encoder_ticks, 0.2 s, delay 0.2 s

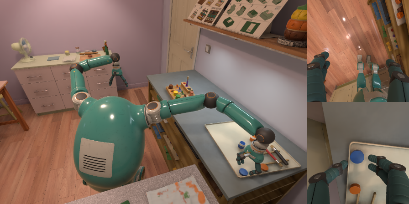R joints 126 97 98 71 71 86 8, -41 -749 55, 1 1 -100, 85 53 1, 47, tips 0 -32 145, 12 31 147, -12 32 146. L joints 127 68 -71 102 -71 101 -26, 493 164 149, 0 0 -100, 0 -100 0, 126, tips 0 75 145, 12 -74 147, -12 -74 147. Torso joints 360. Base. Camera -624 -375 796, 81 17 -56, 21 -98 1
3480,3152,3161,2860,2861,3023,2137,47,0,-32,145,12,31,147,-12,32,146,3488,2825,1242,3206,1239,3192,1758,126,0,75,145,12,-74,147,-12,-74,147,360,0,0,2048

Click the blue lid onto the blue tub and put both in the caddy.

3481,3160,3173,2854,2857,3006,2144,47,0,-33,145,12,32,147,-12,32,146,3488,2824,1242,3206,1239,3193,1758,126,0,75,145,12,-74,147,-12,-74,147,360,0,0,2048
